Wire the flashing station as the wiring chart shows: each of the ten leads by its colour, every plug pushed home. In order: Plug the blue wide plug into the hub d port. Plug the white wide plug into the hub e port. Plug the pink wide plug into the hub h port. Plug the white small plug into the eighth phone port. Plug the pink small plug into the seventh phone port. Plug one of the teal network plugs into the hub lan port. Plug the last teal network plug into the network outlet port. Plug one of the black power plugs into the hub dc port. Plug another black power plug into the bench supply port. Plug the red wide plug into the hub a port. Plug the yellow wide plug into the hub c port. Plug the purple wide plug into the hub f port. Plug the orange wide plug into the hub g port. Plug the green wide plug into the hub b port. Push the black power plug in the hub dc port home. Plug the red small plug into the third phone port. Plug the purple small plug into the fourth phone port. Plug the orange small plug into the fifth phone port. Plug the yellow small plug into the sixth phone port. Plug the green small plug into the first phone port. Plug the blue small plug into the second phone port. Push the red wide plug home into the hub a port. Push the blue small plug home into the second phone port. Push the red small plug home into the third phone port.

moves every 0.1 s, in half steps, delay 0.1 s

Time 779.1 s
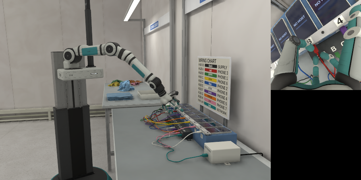C509 R567605657554584508417554488026t500479630i610464632m512517631r487517631l391465632e456491679

hold
Rt500500501m500500501r500500501
R498498500t500504501m497496501r503496501
R498500500t500508500m495493500r505493500
R496500500
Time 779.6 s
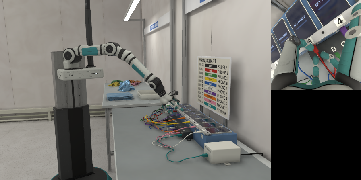C509 R567605657554584507417555489027t500479632i613463629m513517633r487518633l391465633e456491679

R496498500t500502498i499500501m498498498r502498498l496499497
R496498498t500505497i495502504m497496497r503496497l499499499
Rt500507495i494502505m495494495r505494495l502501502
Ri494502505r505494495l507502505
R498498500i494502505r505495496l506502505
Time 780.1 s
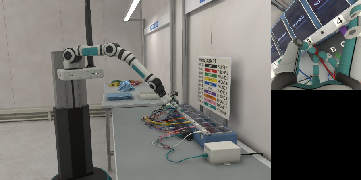C509 R567606657554584508417555489009t500490629i608465633m509510631r491510631l391465633e456491679

Rt500502500i494502505m495496497r505496497l506502505
Ri494502504l506502504
Ri494502504l506502504
Rt500502500i494502504m495496497l503501502
Ri493502504r506496497l505501503
